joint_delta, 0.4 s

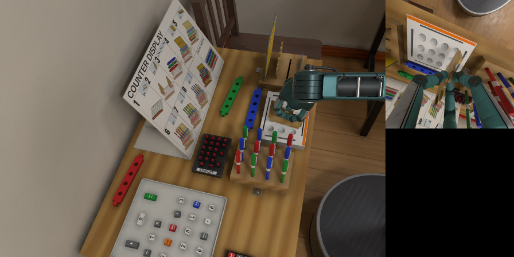R joints -38 10 85 -44 -100 -67, 428 157 109, 22 2 -98, -24 97 -3, 0, tips 0 -12 152, 5 3 151, -6 3 151. Torso joints 802. Base. Camera 178 734 936, 43 -38 -82, -77 -63 -11

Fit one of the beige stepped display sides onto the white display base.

R460514451496552473521t500524486i475485479m526485478
